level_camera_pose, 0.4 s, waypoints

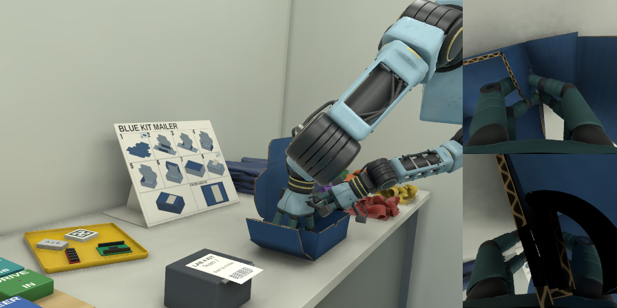R 248 345 1266, -77 61 19, -47 -35 -81, 17, tips 17 -22 128, 19 11 126, -19 10 129, -19 -14 128. L 158 362 1057, -11 99 7, -72 -3 -69, 0, tips 17 -11 121, 19 -24 131, -19 -6 126, -19 8 127. Base. Camera 392, 1 15 99, 100 -6 0
R562586567423561519453465419017t500500500i500500500m500500500r500500500 L539591514489599507428497431000t500500500i500500500m500500500r500500500 B500500500

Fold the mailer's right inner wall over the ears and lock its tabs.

R562590566444581515447478418037t501495502i500515504m499493496r500491502 L540591514489599506427496432000t500487488i500519495m500512494r500487493
